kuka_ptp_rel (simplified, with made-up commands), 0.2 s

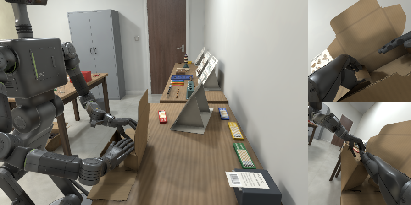R joints 25 26 -29 62 110 -70 -86, 438 -113 13, -7 58 -81, 25 79 55, 29, tips 55 104 74, 26 143 97, 4 153 102, -18 145 98, -41 125 81. L joints 6 17 -50 101 -53 -52 84, 457 54 49, 61 -10 -78, -79 -11 -60, 32, tips 15 -23 125, 21 -69 125, 4 -70 125, -12 -70 122, -27 -73 110. Torso joints 378. Base. Camera 811 -826 535, -25 92 -31, 97 25 -4

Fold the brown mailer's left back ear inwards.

R: PTP_REL {A1 0.09, A2 -0.07, A3 -0.02, A4 -0.20, A5 -0.01, A6 -0.05, A7 -0.06}
R: GRIP(29.2)
R: SET_little({little_x 1.0, little_y -1.0, little_z 1.6})
L: PTP_REL {A1 1.51, A2 3.43, A3 3.59, A4 7.70, A5 21.80, A6 -3.54, A7 -11.40}
L: GRIP(32.5)
